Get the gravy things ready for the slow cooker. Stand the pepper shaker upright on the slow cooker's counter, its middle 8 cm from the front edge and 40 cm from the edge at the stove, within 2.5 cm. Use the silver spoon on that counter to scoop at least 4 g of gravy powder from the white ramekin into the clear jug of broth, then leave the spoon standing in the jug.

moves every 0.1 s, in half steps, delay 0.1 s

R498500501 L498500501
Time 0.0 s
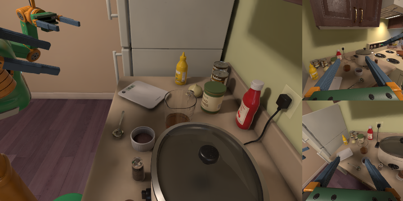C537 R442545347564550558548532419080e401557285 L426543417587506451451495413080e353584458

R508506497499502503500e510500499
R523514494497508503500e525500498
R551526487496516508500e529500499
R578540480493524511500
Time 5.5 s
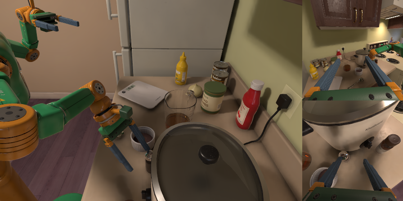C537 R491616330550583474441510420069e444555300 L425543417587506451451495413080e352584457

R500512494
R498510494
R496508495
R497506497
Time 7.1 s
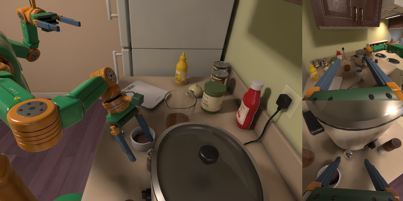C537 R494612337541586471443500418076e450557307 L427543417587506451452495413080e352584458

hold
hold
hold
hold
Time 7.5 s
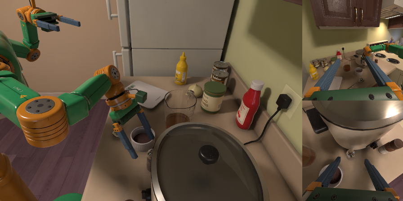C537 R494612338540587471444498417076e451557308 L426543417587506451451495413080e352584458

R506512498500500500497
R513526496500502500494
R519538494
R521544493499502498495
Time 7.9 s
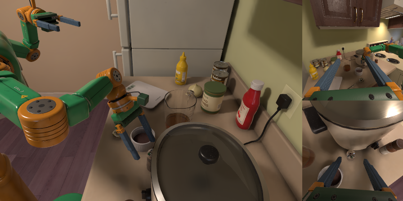C537 R496614338540587471443498418070e451558309 L426543417587506451451495413080e352584458

R518540492
R514532491502500499497
R510526492
R506518494
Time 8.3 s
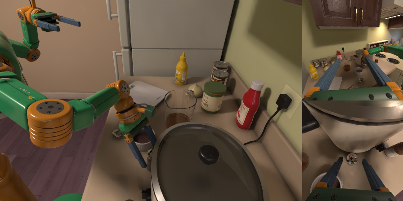C537 R500623336539587470442498418062e452560310 L426543417587506451451495413080e352584458

R501510497
hold
hold
R497498499499500498460
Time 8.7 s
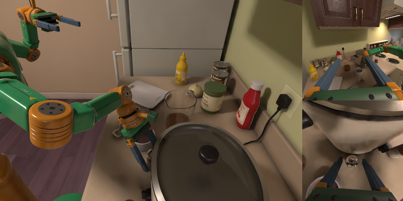C537 R501626335540587471442499418062e452561310 L426543417587506451451495413080e352584458

R497498499499500498460
R496498499500500500460
R496500501500500500463
R498500501
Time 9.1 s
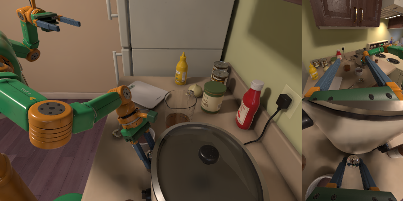C537 R501626335540587471442499418037e452560310 L426543417587506451451495413080e352584458

hold
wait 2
R487484500
R471470501500502500500
R440468503500512500500
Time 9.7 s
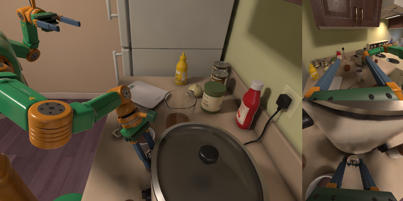C537 R501625335540587470443499418037e452560310 L427543417587506451451495413080e352584458

R410476503499522503500
R393486502499528503500
R389496503499532503500
R402512503499526503500e511502515
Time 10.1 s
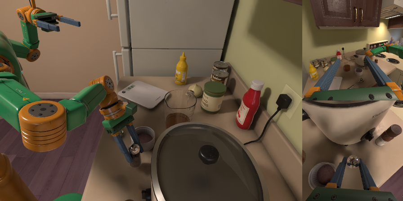C537 R485619336537586466433499426037e451559308 L426543417587506451451495413080e352584458

R422526501499518504500e509506514
R453528499499512504500
R477524499
R492514501
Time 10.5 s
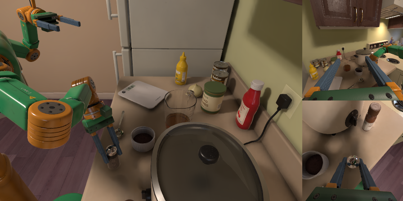C537 R470623336531586460424498436037e452561310 L426543417587506451451495413080e352584457

hold
hold
hold
R497502499
R497504499502500499533
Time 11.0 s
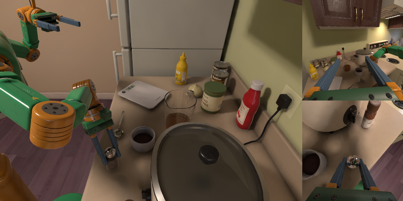C537 R469625336530587460423498436037e452561311 L426543417587506451451495413080e352584457

hold
hold
hold
hold
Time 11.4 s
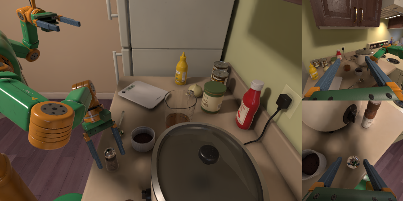C537 R469626336530587461423498436070e452561310 L426543417587506451451495413080e352584457

hold
R491486510
R484470520
R475454538498502501500
R470448556500506500491e532490565
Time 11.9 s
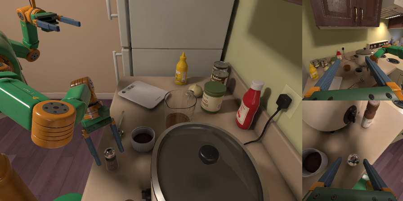C537 R468623338531587461423499436070e453561312 L426543417587506451451495413080e352584457

R480462578500514500500e539484590
R493484597501522502490e535478611
R502504607501528504500e523476619
R507512609503532501492e508472620
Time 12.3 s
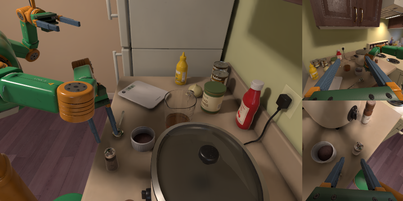C537 R464615354527587458418498443051e460559330 L426543417587506451452495413080e352584457

R507516603504534501500e495476611
R506514595506538500494e485482600
R506512582508538497500e479496587
R505512572508538497495e474504574
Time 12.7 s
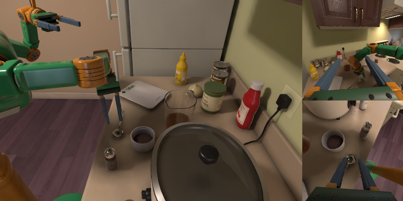C537 R466618375514587454406497465037e460554353 L426543417587506451452495413080e352584457

R507512565506538498500e468514568
R507510559506536498500
R503508546506528500500
R501506529504520499500
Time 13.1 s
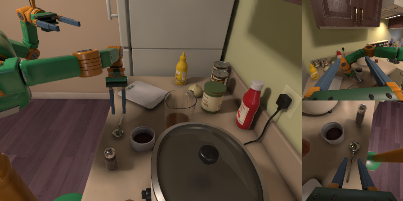C537 R467620389502589454400498492032e453556368 L426543417587506451452495413080e352584457

R500502513
hold
R499500496502500499500
hold
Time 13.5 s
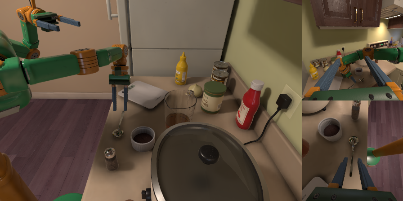C537 R467620394498589455400498501032e449558374 L426543417587506451451495413080e351584457

R499504496
R499516496
R496530493500500500497
R494546489
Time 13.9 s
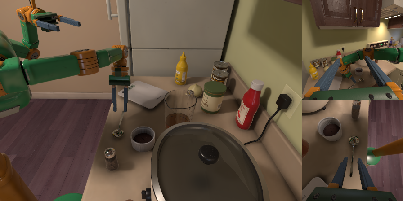C537 R467622393498589455400498501032e449559373 L426543417587506451451495413080e352584457

R494556489502498499500
R495548491
R498532494
R499520496
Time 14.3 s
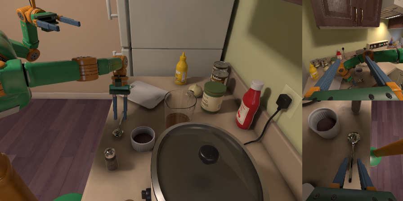C537 R466632392498589455400498500029e449564373 L426543417587506451451495413080e352584457

R497514497500500500497
hold
hold
hold
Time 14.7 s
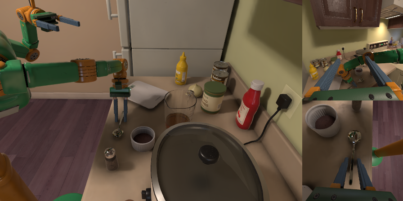C537 R467634392499589455400499500026e447566374 L426543417587506451451495413080e352584457

hold
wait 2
R495506497
R495502497501500502474
hold
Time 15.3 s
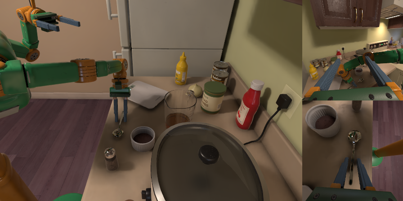C537 R467634392499589455400499500024e447566375 L426543417587506451451495413080e352584457

hold
hold
hold
hold
R489486497503494503500
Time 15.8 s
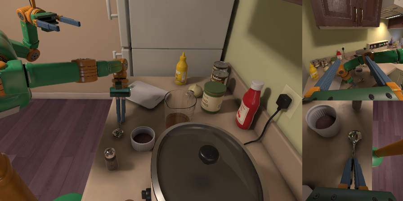C537 R467634392499589455400499500007e447566374 L426543417587506451451495413080e351584457

R482468497507488502500
R485442494516482503500
R489426493523480505500
R497420491532482506500
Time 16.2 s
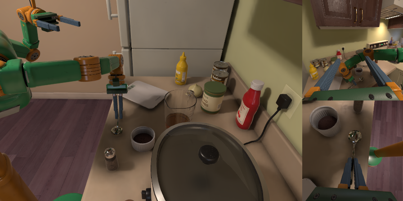C537 R465628392502592460400499492007e453560367 L426543418587506451451495413080e351584457

R506426487534486506500
R516434486535492505500
R525442485537496504500
R536452482539502504500
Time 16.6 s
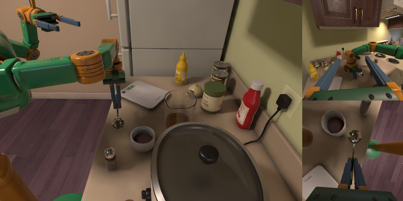C537 R466613390502599484402499481007e460551349 L426543417587506451451495413080e352584457

R544460479537508502500
R551470477537514502500
R555480475534518501500
R556486473532522500500
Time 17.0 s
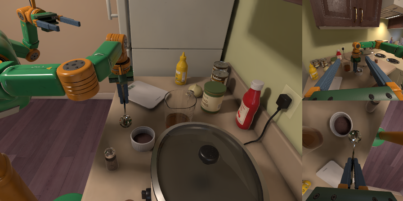C537 R475605387499599513401501486007e460550330 L426543417587506451451495413080e352584457

R556490473532522500500
R556492473532522500500
R553496470530522501500
R540496476523518501500
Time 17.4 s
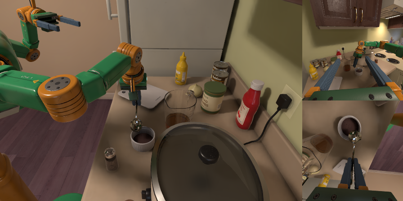C537 R487603381501593536400501501007e457552318 L426543417587506451451495413080e352584457

R526498483515512499500
R512498492506506500500
R501498497502502499500
hold
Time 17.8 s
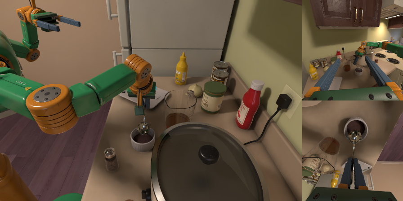C537 R494602377504588548401499511007e454554313 L427543417587506451451495413080e352584457

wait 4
R496500499
hold
hold
hold
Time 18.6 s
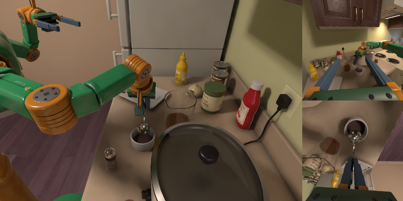C537 R494602377505588548401499511007e454554313 L426543417587506451451495413080e352584457

R498504501506500498500
R500512500512500498500
R502522499518500496500
R503528497521500495500
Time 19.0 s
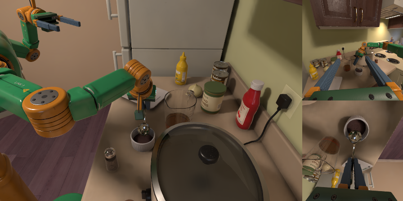C537 R494604377505585553401500511007e453554311 L426543417587506451451495413080e352584457

R503530497518500496500
R503530497512500498500
R503526495499500498500
R501520491490502501500
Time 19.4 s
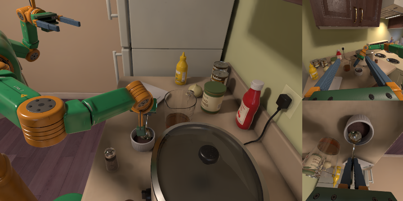C537 R495611377507578562401500510007e451557308 L426543417587506451451495413080e352584457

R501512489484502503500
R497512486480500503500
R493512485480500503500
R488512489480500504500
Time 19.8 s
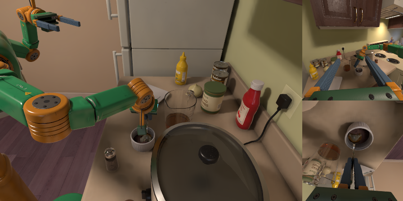C537 R496614374506585552401500511007e453557310 L426543417587506451451495413080e352584457

R484512495479498505500
R482512502478494503500
R485514511473488503500
R487516519470484504500
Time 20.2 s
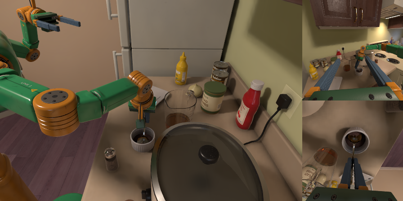C537 R493616374502593538400499508007e455556314 L426543417587506451451495413080e352584457

R488518521468482504500
R487518519467482503500
R486516515466482501500
R485514511468480498500
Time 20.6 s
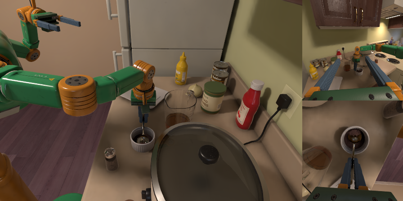C537 R491620378496599514400496496007e460556328 L427543417587506451452495413080e352584457

R484512510468480498500
R485512507468480498500
R485512507468480498500
R485512505467482496500
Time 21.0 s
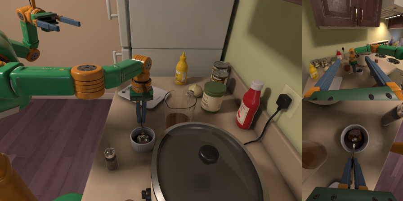C537 R489623380497599490402495483007e461557343 L426543417587506451452495413080e352584457

R486512503466482494500
R487514500468484492500
R487514498467484490500
R489510497467484490500
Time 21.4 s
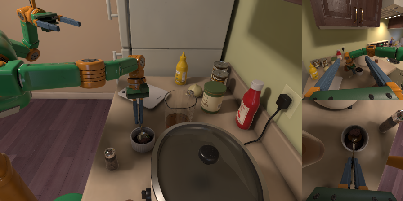C537 R487626380503594466404493472007e458558357 L426543417587506451452495413080e352584457

R491494499472482491500
R496476501478480492500
R500450506488476496500
R504432507496474499500
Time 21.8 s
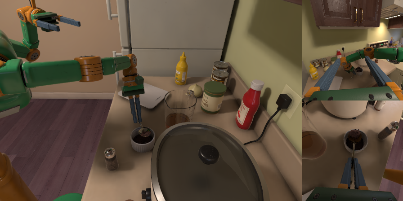C537 R486623381515585450408493460007e454560366 L426543417587506451451495413080e352584457

R506424506500472500500
R509422508501472502500
R514426510501470502500
R522434514500470500500
